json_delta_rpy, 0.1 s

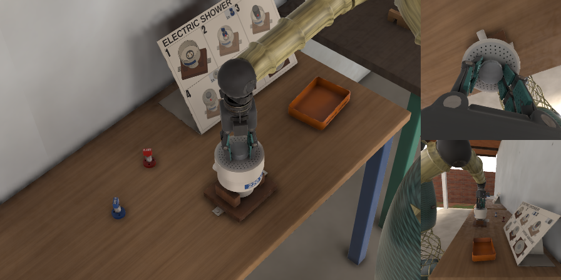R 588 96 184, 0 0 -100, -62 -79 0, 45. Camera -161 826 1388, 51 -43 -75, -69 -72 -5

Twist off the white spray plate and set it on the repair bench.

{"arm": {"rotation": {"roll": 0.0, "pitch": 0.0, "yaw": 10.9}, "grip": 0.31}}
